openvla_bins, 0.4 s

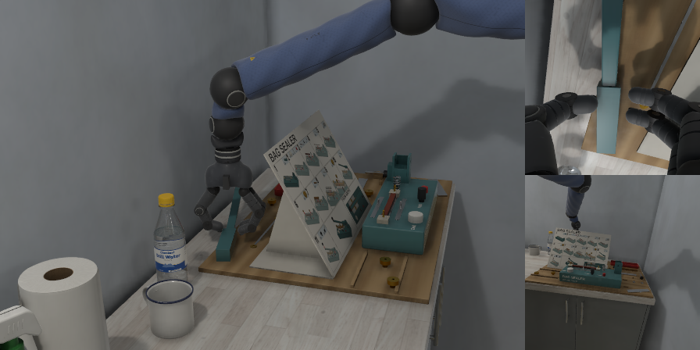R -75 133 1529, 2 95 32, 100 1 -9, 37, tips 0 -30 158, 15 29 160, -15 29 160. Base. Camera 657, -3 -95 -32

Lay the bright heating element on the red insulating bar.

177 103 167 129 159 139 18 128 134 128 128 122 128 128 122 128 128 128 128
